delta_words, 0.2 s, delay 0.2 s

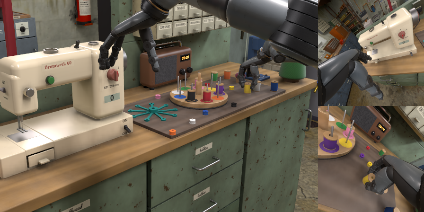R 369 492 1634, 1 100 1, -63 0 77, 24, tips 17 27 123, 25 68 124, 6 67 124, -13 40 66. L -61 242 965, 0 100 0, 95 0 -31, 96, tips 17 13 122, 29 -106 123, 6 -107 125, -18 -107 121. Camera 538, 0 34 94, 100 -1 0

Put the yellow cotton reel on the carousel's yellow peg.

R left 1 up 1 near 1 close 17t501515496i499491498m500493498r500500494 L right 0
